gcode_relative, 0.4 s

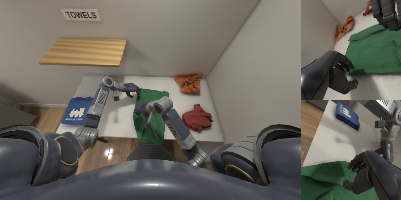R 335 52 90, 0 0 -100, 44 90 0, 32, tips 15 23 124, 21 70 126, 4 70 125, -13 71 121, -28 73 109. L 513 118 47, 6 -15 -99, -33 93 -16, 29, tips 15 -25 124, 21 -69 125, 4 -69 125, -12 -70 121, -27 -72 110. Base. Head 0 60. Camera 99 1 695, 50 0 -87, 0 -100 0

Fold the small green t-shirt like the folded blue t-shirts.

T1 G91 G1 X8.6 Y40.4 Z-24.5 A0.0 B-0.2 C11.3 S32.0
T2 G91 G1 X44.4 Y-24.6 Z-10.4 A1.2 B0.5 C-6.2 S29.6
